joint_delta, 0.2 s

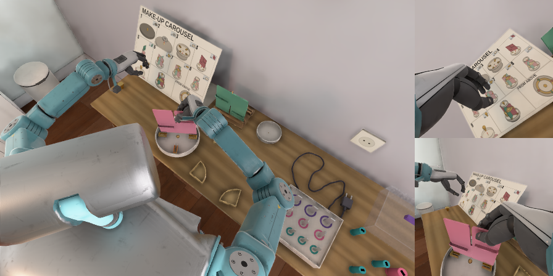R joints 58 14 -58 107 37 -67 68, 473 105 213, -10 58 -81, 96 28 8, 0, tips 15 37 124, 24 52 126, 6 52 125. L joints 33 57 -21 102 53 -37 11, 603 347 211, 48 -13 -87, -84 22 -50, 17, tips 15 -31 124, 24 -63 125, 7 -63 125. Torso joints 318. Base. Camera 67 -178 923, 44 19 -88, 41 -91 1

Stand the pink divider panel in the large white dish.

R500500500500501500500499t501509497i499495498m500496498 L500500500500500500500499t500500500i500499500m500499500 B500500500
